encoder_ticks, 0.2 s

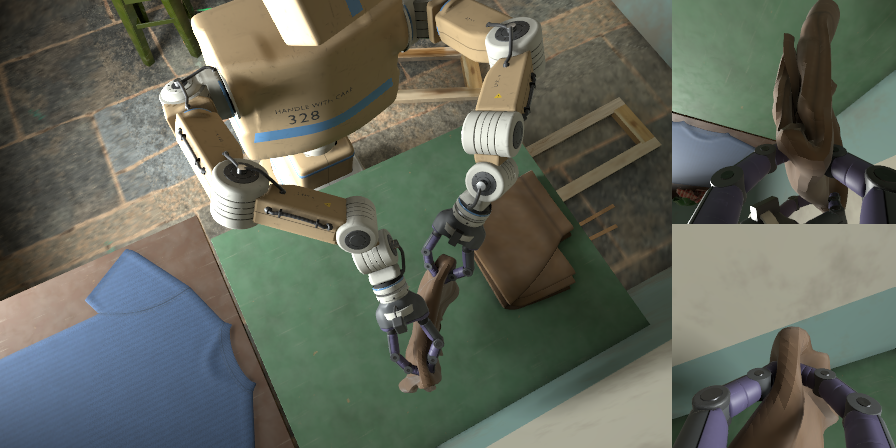R joints 115 1 -113 67 -50 -29 -94, 689 -88 292, 91 1 -42, -15 -92 -35, 3, tips 0 -7 145, 0 13 145. L joints 123 4 -103 61 -61 29 13, 540 15 292, 30 -43 -85, 84 55 2, 5, tips 0 27 145, 0 5 142. Torso joints 448. Base. Camera 635 -254 1159, -29 15 -94, 44 90 1
3361,2065,758,2805,1480,1719,975,3,0,-7,145,0,13,145,3451,2098,871,2745,1356,2374,2193,5,0,27,145,0,5,142,448,0,0,2048

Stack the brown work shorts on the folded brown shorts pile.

3361,2065,758,2805,1481,1718,975,0,0,17,131,0,-19,127,3451,2098,871,2746,1356,2374,2192,0,0,3,136,0,32,122,448,0,0,2048
